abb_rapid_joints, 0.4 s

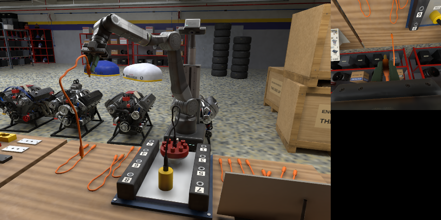R joints 35 28 43 21 76 -35, 592 -356 471, 63 -2 -77, 0 100 -3, 15. Torso joints 408. Base. Camera 1448 170 577, -93 -21 -29, -22 98 1
MoveAbsJ [35.1,27.7,42.6,20.8,76.0,-34.6], vmax, fine, tool0;
g_MoveTo 14.6;
Set_torso [408.3];
Set_base [0.0,0.0,0.0];

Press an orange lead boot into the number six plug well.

MoveAbsJ [35.6,25.8,42.1,24.6,73.0,-32.1], vmax, fine, tool0;
g_MoveTo 0.0;
